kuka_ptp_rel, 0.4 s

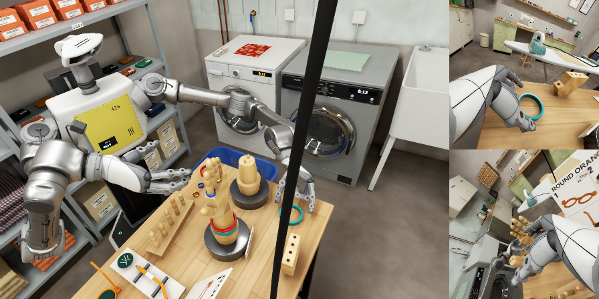R joints 65 31 -5 90 -108 82 -96, 658 -14 324, -10 95 -28, 95 0 -32, 104, tips 9 -10 133, 25 112 135, 7 113 135, -11 113 131. L joints 52 54 -38 68 -99 38 -128, 827 259 35, 28 -72 -63, -92 -38 3, 59, tips 10 0 134, 16 -103 136, 6 -47 80, -11 -43 71. Torso joints 607. Base. Camera 1120 -190 728, -62 45 -65, 67 74 -12

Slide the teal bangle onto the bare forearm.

R: PTP_REL {A1 0.00, A2 0.01, A3 0.00, A4 0.06, A5 0.00, A6 0.01, A7 0.04}
L: PTP_REL {A1 -0.07, A2 -1.60, A3 -1.04, A4 -0.67, A5 -2.00, A6 -1.39, A7 1.62}
L: GRIP(48.2)
L: SET_thumb({thumb_x 1.4, thumb_y -9.5, thumb_z 0.1})
L: SET_index({index_x 0.0, index_y 6.9, index_z -1.0})
